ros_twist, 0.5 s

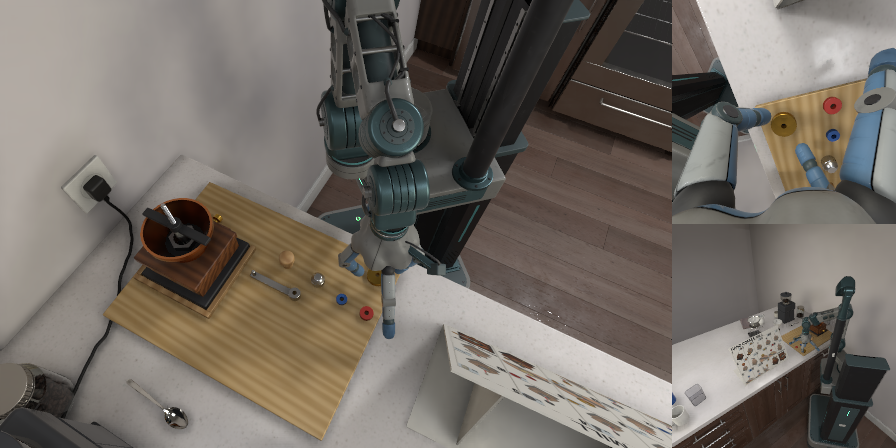R 215 347 963, 0 0 -100, 98 -17 0, 54, tips 0 -36 158, 125 0 138, 0 37 158, -125 0 137. Base. Camera 377 648 1699, -13 -49 -87, -97 24 1

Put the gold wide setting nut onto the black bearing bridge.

twist: {linear: {x: 0.000, y: 0.001, z: -0.036}, angular: {x: 0.00, y: 0.00, z: 0.00}}
gripper: {position: 0.054}
thumb: {thumb_x: 0.000, thumb_y: 0.000, thumb_z: 0.000}
index: {index_x: 0.000, index_y: 0.000, index_z: 0.000}
middle: {middle_x: 0.000, middle_y: 0.000, middle_z: 0.000}
ring: {ring_x: 0.000, ring_y: 0.000, ring_z: 0.000}
cmd_vel: {linear: {x: 0.000, y: 0.000}, angular: {z: 0.000}}
